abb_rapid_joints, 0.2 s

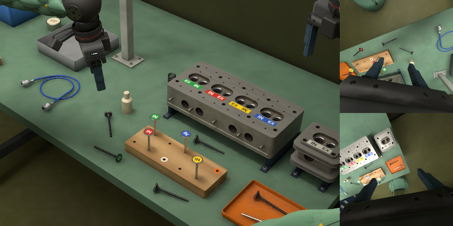R joints 111 32 -91 80 -74 103 -131, 871 -150 417, 0 0 -100, 0 -100 0, 110. L joints 120 68 -111 127 -82 84 -144, 614 327 224, 10 -3 -99, 36 93 0, 66. Torso joints 635. Camera 31 -675 1040, 49 60 -63, 78 -62 2
T_ROB_R: MoveAbsJ [111.4,31.9,-91.2,79.6,-74.0,102.7,-130.6], vmax, fine, tool0;
T_ROB_R: g_MoveTo 110.0;
T_ROB_L: MoveAbsJ [119.6,68.3,-111.1,127.4,-81.9,83.8,-143.9], vmax, fine, tool0;
T_ROB_L: g_MoveTo 66.2;
Set_torso [635.4];

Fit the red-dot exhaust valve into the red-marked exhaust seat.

T_ROB_R: MoveAbsJ [111.9,32.0,-91.1,79.1,-73.8,103.4,-131.1], vmax, fine, tool0;
T_ROB_L: MoveAbsJ [115.7,64.2,-111.5,129.4,-85.6,76.6,-147.1], vmax, fine, tool0;
T_ROB_L: g_MoveTo 52.2;
